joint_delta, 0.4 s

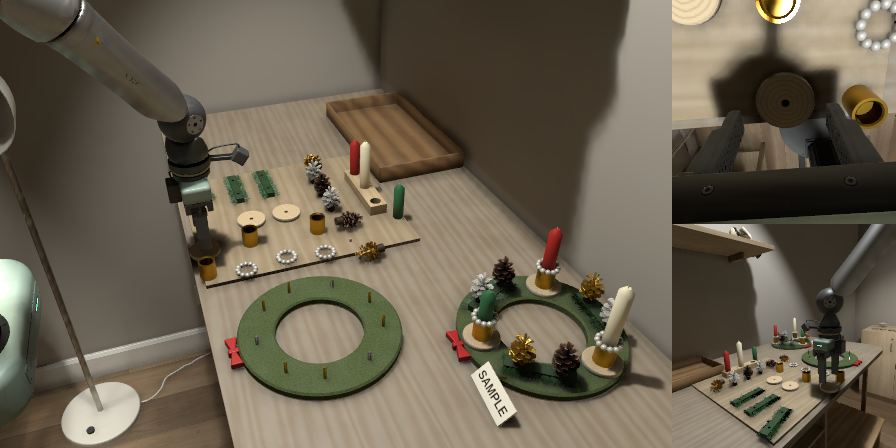R joints -8 22 14 121 -9 38 28, 435 148 944, 0 0 -100, 0 -100 0, 68. Torso joints 539. Camera 387 -767 1572, 26 78 -57, 94 -33 -1

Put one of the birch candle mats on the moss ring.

R498515495504494481503500
